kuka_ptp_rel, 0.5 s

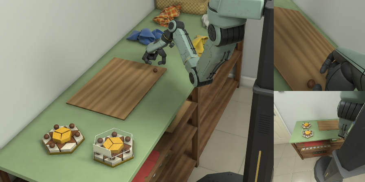R joints 48 27 90 32 -95 -52, 554 -356 838, 0 0 -100, 97 23 0, 19, tips 23 30 129, 23 83 130, 8 52 90, -13 49 80. Torso joints 582. Base. Camera -228 1336 1996, 39 -72 -58, -90 -42 -8

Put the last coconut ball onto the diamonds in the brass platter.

PTP_REL {A1 -0.21, A2 -1.84, A3 -4.34, A4 -0.32, A5 5.43, A6 -2.62}
